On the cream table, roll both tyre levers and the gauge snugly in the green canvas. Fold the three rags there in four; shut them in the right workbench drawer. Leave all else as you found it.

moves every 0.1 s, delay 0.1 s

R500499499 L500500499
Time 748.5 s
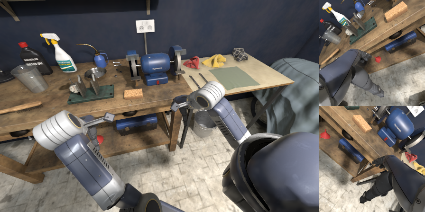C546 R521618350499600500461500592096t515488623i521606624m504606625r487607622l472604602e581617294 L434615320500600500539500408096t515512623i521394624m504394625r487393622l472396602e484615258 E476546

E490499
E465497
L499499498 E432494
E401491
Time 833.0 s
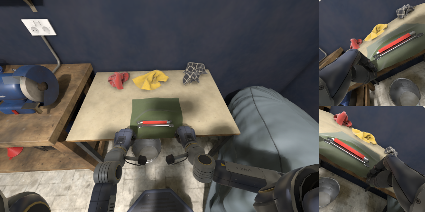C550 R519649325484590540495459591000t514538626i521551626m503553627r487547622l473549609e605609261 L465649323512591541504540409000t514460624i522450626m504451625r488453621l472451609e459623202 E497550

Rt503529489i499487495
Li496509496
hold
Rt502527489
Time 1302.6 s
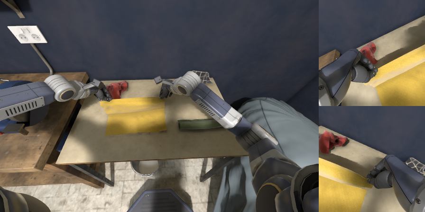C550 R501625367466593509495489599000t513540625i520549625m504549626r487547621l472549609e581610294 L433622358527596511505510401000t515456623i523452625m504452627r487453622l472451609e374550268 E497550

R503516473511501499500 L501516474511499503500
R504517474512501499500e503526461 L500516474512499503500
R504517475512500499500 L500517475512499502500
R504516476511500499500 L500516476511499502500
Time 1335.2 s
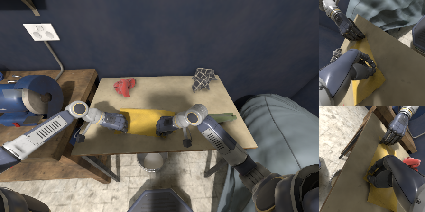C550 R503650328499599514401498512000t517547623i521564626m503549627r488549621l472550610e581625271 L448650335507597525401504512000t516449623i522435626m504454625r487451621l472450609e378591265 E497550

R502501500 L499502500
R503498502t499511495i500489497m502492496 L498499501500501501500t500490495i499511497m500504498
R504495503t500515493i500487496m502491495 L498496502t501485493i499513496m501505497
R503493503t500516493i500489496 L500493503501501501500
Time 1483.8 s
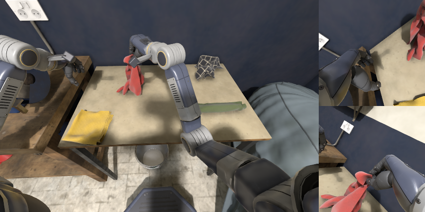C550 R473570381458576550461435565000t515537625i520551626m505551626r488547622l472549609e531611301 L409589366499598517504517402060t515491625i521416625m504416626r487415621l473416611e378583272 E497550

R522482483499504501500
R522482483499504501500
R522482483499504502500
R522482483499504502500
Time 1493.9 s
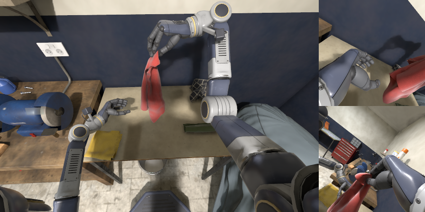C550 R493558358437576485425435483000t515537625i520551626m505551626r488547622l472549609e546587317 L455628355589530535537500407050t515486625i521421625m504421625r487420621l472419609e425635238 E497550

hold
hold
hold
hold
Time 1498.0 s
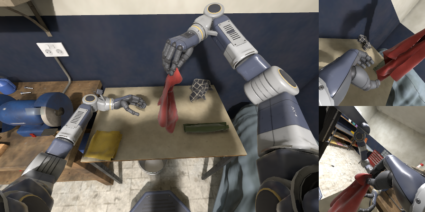C550 R508568346460585465436447444000t515537625i520551626m505551626r488547622l472549609e574563317 L473630353583530454451500413050t515486625i521421625m504421625r487420621l472419609e404615277 E497550

hold
hold
L506499491500502501500
L512498483500504501500
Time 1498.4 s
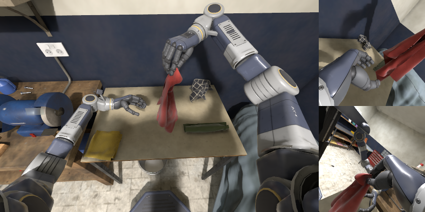C550 R508568346461585465436447444000t515537625i520551626m505551626r488547622l472549609e574563317 L475630350582531452450500414050t515486625i521421625m504421625r487420621l472419609e404615277 E497550

L514497480500505500500
L514497481500505500500
L514497481500505500500
L514497481500504500500
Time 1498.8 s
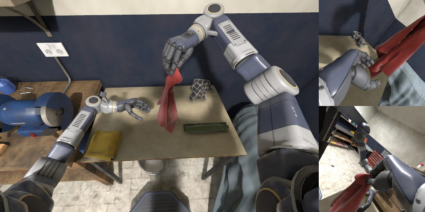C550 R508568346460585465436447444000t515537625i520551626m505551626r488547622l472549609e574563317 L480629343579531447444500417050t515486625i521421625m504421625r487420621l472419609e405618274 E497550

L513499485
L511501489500501500500e500501498
L510501492
L510501492
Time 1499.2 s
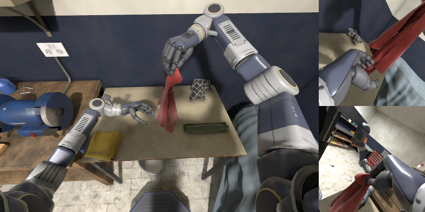C550 R508568346460585465436447444000t515537625i520551626m505551626r488547622l472549609e574563317 L485629338578531445442500418050t515486625i521421625m504421625r487420621l472419609e405619272 E497550

hold
L502500497
hold
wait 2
L503500499
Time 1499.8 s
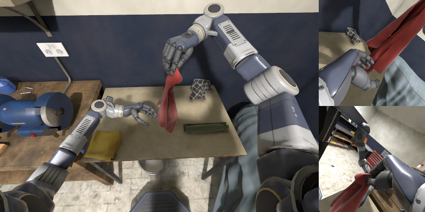C550 R508568346460585465436447444000t515537625i520551626m505551626r488547622l472549609e574563317 L487629337578531445442500418050t515486625i521421625m504421625r487420621l472419609e406620271 E497550

L507501498
L508501498
L508500498
L508500498
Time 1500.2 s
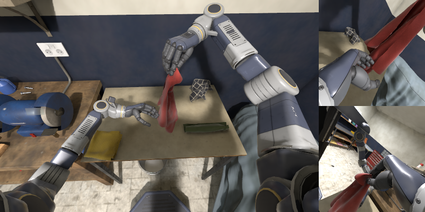C550 R508568346460585465436447444000t515537625i520551626m505551626r488547622l472549609e574563317 L490630337578531445442500418050t515486625i521421625m504421625r487420621l472419609e407621271 E497550

L508500498
L508500498
L507500498
L504500498
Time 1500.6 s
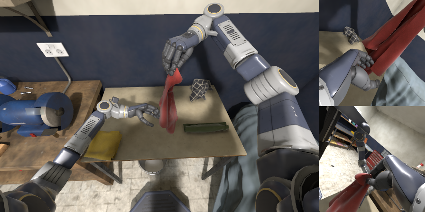C550 R508568346460585465436447444000t515537625i520551626m505551626r488547622l472549609e574563317 L493630336578531445442500418050t515486625i521421625m504421625r487420621l472419609e408621272 E497550

hold
hold
hold
hold
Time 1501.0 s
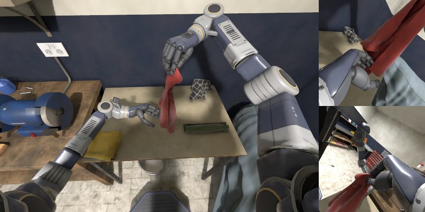C550 R508568346460585465436447444000t515537625i520551626m505551626r488547622l472549609e574563317 L493630336578531445442500418050t515486625i521421625m504421625r487420621l472419609e408621272 E497550

hold
hold
hold
hold
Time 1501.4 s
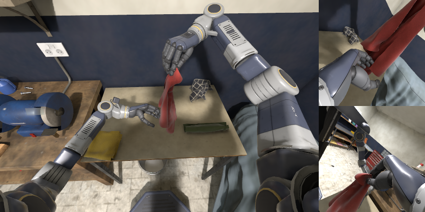C550 R508568346460585465436447444000t515537625i520551626m505551626r488547622l472549609e574563317 L493630336578531445442500418050t515486625i521421625m504421625r487420621l472419609e408621272 E497550

hold
hold
L502500499501504500500
L504500498501508500500
L504500498500509500500
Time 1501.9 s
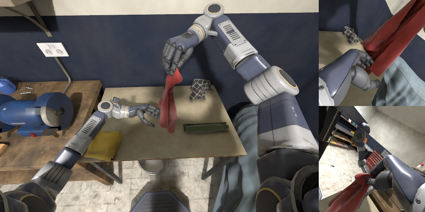C550 R508568346461585465436447444000t515537625i520551626m505551626r488547622l472549609e574563317 L494630336575531442439500421050t515486625i521421625m504421625r487420621l472419609e409620275 E497550

L504499498500508500500
L503499495500505500500
L502499492500502500500
R500499498 L502499490
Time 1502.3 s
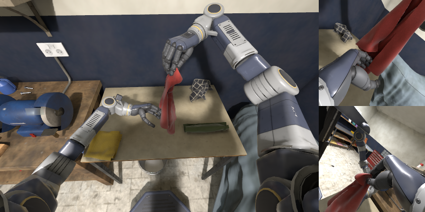C550 R508568346460585465436447444000t515537625i520551626m505551626r488547622l472549609e574563317 L495630335569531435432500427050t515486625i521421625m504421625r487420621l472419609e409619278 E497550

L502499491
L501500495
L500500498
hold
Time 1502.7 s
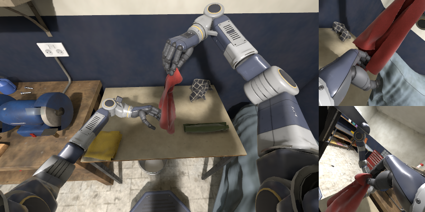C550 R508568346460585465436447444000t515537625i520551626m505551626r488547622l472549609e574563317 L496630332569531435432500427050t515486625i521421625m504421625r487420621l472419609e409620276 E497550

hold
L500499498
hold
hold
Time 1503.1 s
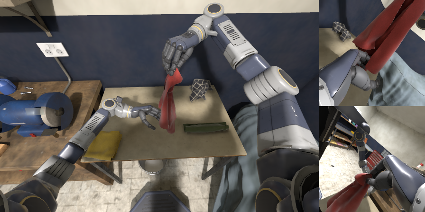C550 R508568346460585465436447444000t515537625i520551626m505551626r488547622l472549609e574563317 L495630332569531435431500427050t515486625i521421625m504421625r487420621l472419609e409620276 E497550

hold
L500499500t500495499i500505500m500504500r500505500l500506500
L500499501
L501499501t500495500i500505500m500504500r500505500l500506500
L501499501t500496500i500505500m500504500r500505500l500506500
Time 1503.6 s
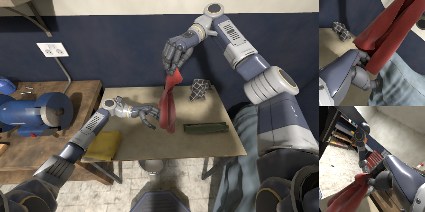C550 R508568346460585465436447444000t515537625i520551626m505551626r488547622l472549609e574563317 L496630333569531435431500427042t515481624i521425625m504425625r487424621l472424609e410619277 E497550

L501499501i500505500m500504500r500505500l500506500e498496505
Lt500496500i500505500m500504500r500505500l500506500
L500500501i500505500m500504500r500504500l500505500
Lt500497500i500505500m500504500r500504500l500505500
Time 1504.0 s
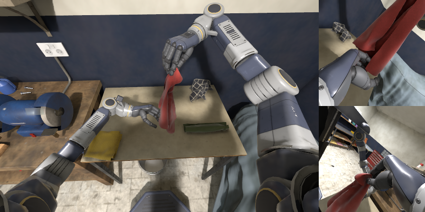C550 R508568346460585465436447444000t515537625i520551626m505551626r488547622l472549609e574563317 L496630333569531435432500427033t515478624i521431625m504429625r487430621l472431609e409618278 E497550

L501499500t500496500i500505500m500504500r500504500l500505500
Lt500496500i500505500m500504500r500504500l500505500
L500499499t500496500i500505500m500504500r500504500l500505500
Lt500496500i500505500m500504500r500504500l501505500
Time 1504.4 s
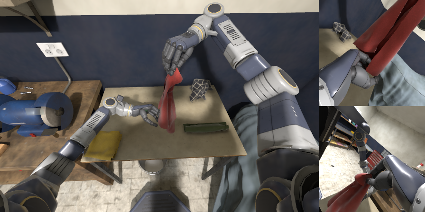C550 R508568346460585465436447444000t515537625i520551626m505551626r488547622l472549609e574563317 L496630334569531435431500427024t515474624i521437625m504434625r487434621l472437609e409618278 E497550

Lt499496500i500505500m500504500r500504500l501505500
Lt499496500i500505500m500504500r500504500l500505500
Lt500496500i500505500m500504500r500504500l500505500
Lt500495500i500505500m500504500r500504500l500505500
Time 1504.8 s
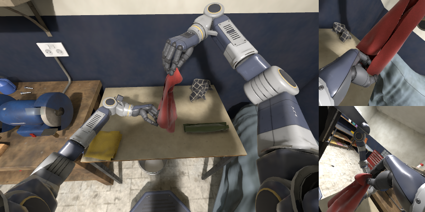C550 R508568346460585465436447444000t515537625i520551626m505551626r488547622l472549609e574563317 L496630334569531435432500427013t515469624i521443626m504439625r487439621l472443609e409618278 E497550

Lt500495500i500506500m500504500r500504500l500505500
Lt500495500i500506499m500504500r500504500l500505500
Lt500495500i500506499m500504500r500505500l500504500
Lt500495500i500505499m500504500r500505500
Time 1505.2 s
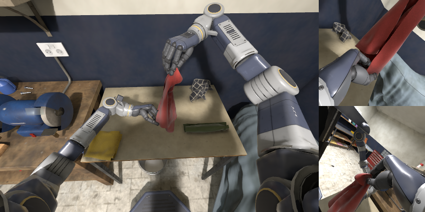C550 R508568346460585465436447444000t515537625i520551626m505551626r488547622l472549609e574563317 L496630334569531435431500427003t515464624i521449626m504444625r487444621l472450609e409618278 E497550

Lt500494500m500504500r500505500
Lt500493499m500504500r500505500
Lt500496499i500503499m500505500r500505500
Lt500497499m500505500
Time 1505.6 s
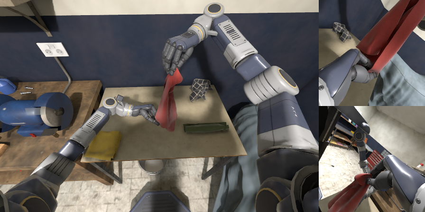C550 R508568346460585465436447444000t515537625i520551626m505551626r488547622l472549609e574563317 L496630334569531435431500427000t515462626i522448626m504449625r487451622l472451609e409618278 E497550

Lt500495499m500501500
Lt501486496i499507498m500501499
Lt502478492i498511495m500503497
Lt503474489i498515494m500505497
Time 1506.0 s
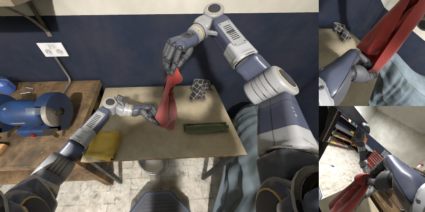C550 R508568346460585465436447444000t515537625i520551626m505551626r488547622l472549609e574563317 L496630334569531435431500427000t515462626i522449626m504450625r487453621l472451609e409618278 E497550

Lt503473489
Li497514494
Li495512495
Lm501505498
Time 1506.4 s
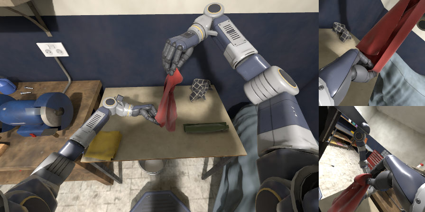C550 R508568346461585465436447444000t515537625i520551626m505551626r488547622l472549609e574563317 L496630334569531435431500427000t514460625i524451625m504451625r487453621l472451609e409618278 E497550

Li496512495
hold
Li498514494
Lt505476490
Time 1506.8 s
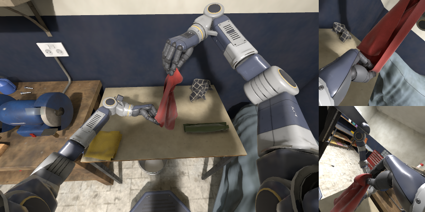C550 R508568346460585465436447444000t515537625i520551626m505551626r488547622l472549609e574563317 L496630334569531435431500427000t512459625i521450626m505450625r487453621l472451609e409618278 E497550

hold
Li493510496
hold
hold
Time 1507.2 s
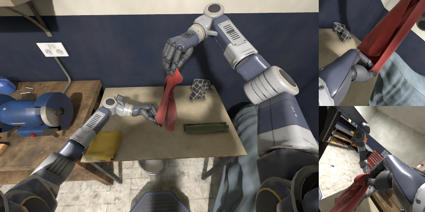C550 R508568346460585465436447444000t515537625i520551626m505550626r488547622l472549609e574563317 L496630334569531435431500427000t511457624i522451625m504449626r487453621l472451609e409618278 E497550

Li497513495
hold
hold
hold
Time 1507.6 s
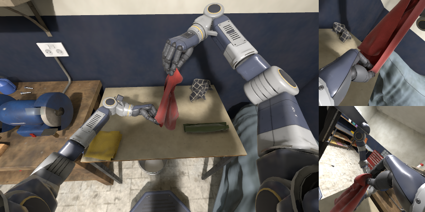C550 R508568346461585465436447444000t515537625i520551626m505550626r488547622l472549609e574563317 L496630334569531435431500427000t509457624i518450625m504449626r487453621l472451609e409618278 E497550

hold
hold
hold
hold
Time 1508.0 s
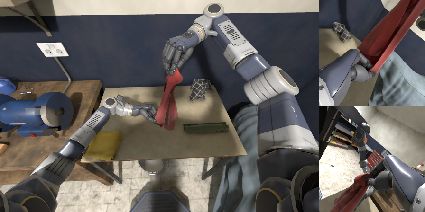C550 R508568346460585465436447444000t515537625i520551626m505550626r488547622l472549609e574563317 L496630334569531435431500427000t509457624i518450625m504448626r487453621l472451609e409618278 E497550

hold
hold
hold
hold
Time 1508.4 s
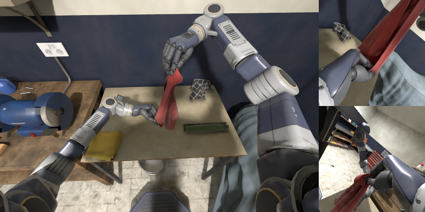C550 R508568346460585465436447444000t515537625i520551626m505550626r488547622l472549609e574563317 L496630334569531435431500427000t509457624i518450625m504448626r487453621l472451609e409618278 E497550

hold
hold
hold
hold
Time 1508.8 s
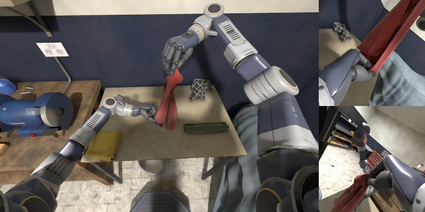C550 R508568346460585465436447444000t515537625i520551626m505550626r488547622l472549609e574563317 L496630334569531435431500427000t509457624i518450625m504448626r487453621l472451609e409618278 E497550

hold
hold
R499500502498506502500 L495498501502498502500
R498500505496512503500 L490496505504495504500
R498501506496514503500 L487495507505494504500
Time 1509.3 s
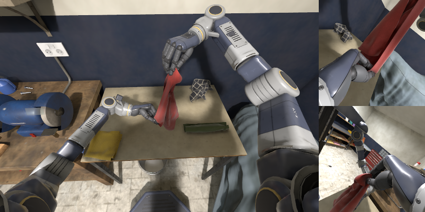C550 R508569348454583467432444454000t515537625i520551626m505550626r488547622l472549609e576565316 L493629336571536439435501424000t509457624i518450625m504448626r487453621l472451609e408618277 E497550

R498501506496514503500 L487495506505494504500
R498501506496514504500 L486494506504494505500
R498502506496513504500 L485493507504494505500
R499503506497513504500 L485493507504494504500
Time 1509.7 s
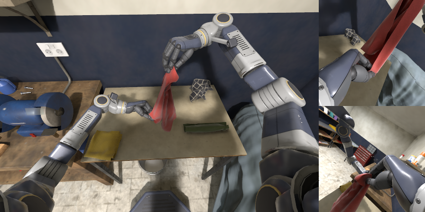C550 R506569351444578472427437472000t515537625i520551626m505551626r488547622l472549609e583571312 L487627340573544449442501419000t508457624i518450625m504447626r487453621l472451609e404617274 E497550

R499502506497514504500e511517492 L485493507504494504500
R500502506497514504500e510518491 L484492507505494504500
R500503506498513503500 L484492507505494504500
R501503506498513503500 L484492507504494505500
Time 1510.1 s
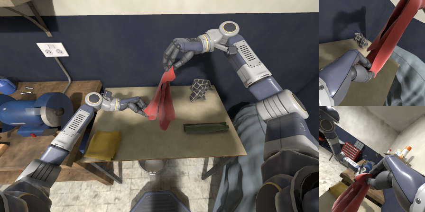C550 R506571355436574480426433487000t515537625i520551626m505551626r488547622l472549609e588578308 L481625343575551457449504414000t508457624i518450625m504447626r487453621l472451609e400616272 E497550

R501503506498513503500 L483492507504494505500e489492498
R502503506499513503500 L483491507504494504500e489492498
R503503505499513502500 L483491507504494504500
R503504505499513502500 L482490507504494504500
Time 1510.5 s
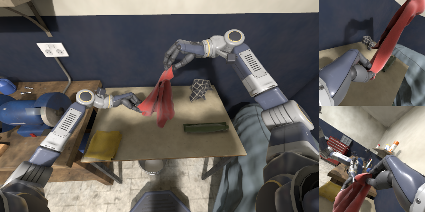C550 R507572358430571492428430504000t515537625i520551626m505551626r488547622l472549609e593584302 L474622348574558468457505410000t508457624i518450625m504447626r487453621l472451609e396613270 E497550

R503505504499513502500 L483489506504495504500
R504505504499513501500 L483488506505494505500
R504506504498513501500e512506486 L484488506505494505500
R504507503498513501500 L485487506504494504500
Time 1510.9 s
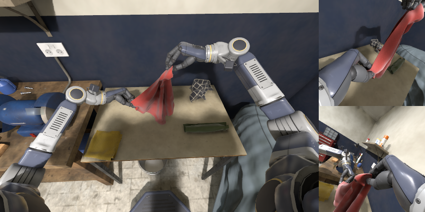C550 R508575362428570506433429521000t515537625i520551626m505551626r488547622l472549609e598588296 L465616352572566480465509407000t508457624i518450625m504447626r487453621l472451609e392610268 E497550

R504507502499513500500 L486487506504494504500
R504507502499513499500 L486486506504494504500
R503508502498513499500 L487485505504494504500
R503508502498513499500 L488485505504494505500e491489500
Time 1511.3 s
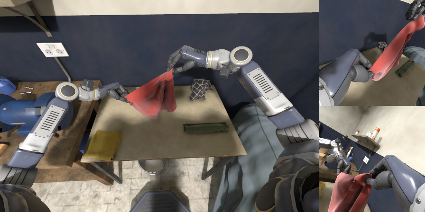C550 R510578364432571518438431536000t515537625i520551626m505550626r488547622l472549609e603590290 L459610355570571490473513405000t508457624i518450625m504447626r487453621l472451609e389608268 E497550

R503508501497513499500 L490486505504494505500e491489500
R503508501497514498500 L491486504504494504500e493491500
R502508500497514498500e514480491 L492485503505494504500e494492500
R502508500497513498500e514473493 L493485503505494504500e494491501
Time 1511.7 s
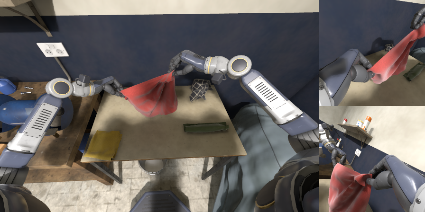C550 R511582365438573527445434552000t515537625i520551626m505551626r488547622l472549609e608585285 L455605358565576501481518404000t508457624i518450625m504447626r487453621l472451609e386603267 E497550

R502508500496513498500 L495486503504494504500
R502507500495514498500 L496487503504494505500
R502506499495513498500e507434500 L497488502504494505500e498496502
R501505497495510498500e501466501 L497490501504495504500e497494501
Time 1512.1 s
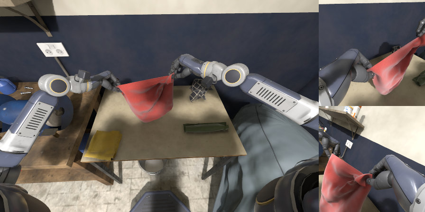C550 R512586365445577533453439564000t515537625i520551626m505551626r488547622l472549609e613563284 L453600360559580511487522403000t508457624i518450625m504447626r487453621l472451609e384600268 E497550

R501504497496509499500e499508502 L498492500503496503500e496493501
R502503500496510499500e497524503 L499492500503496502500e497494501
R503503500495512499500 L501492500503496503500
R502504499494513499500 L501491499504495504500
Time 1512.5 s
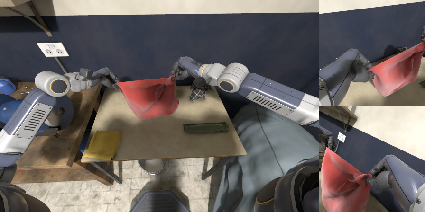C550 R513588365452581535464446576000t515537625i520551626m505551626r488547622l472549609e612570285 L453596361554582519493527404000t508457624i518450625m504447627r487453621l472451609e382597268 E497550

R502504498494514499500 L501491499504494504500
R502503497493514499500 L501491498504494504500
R502502497493514499500e491503512 L503492498504494505500
R502502497493514500500 L503493498504494505500
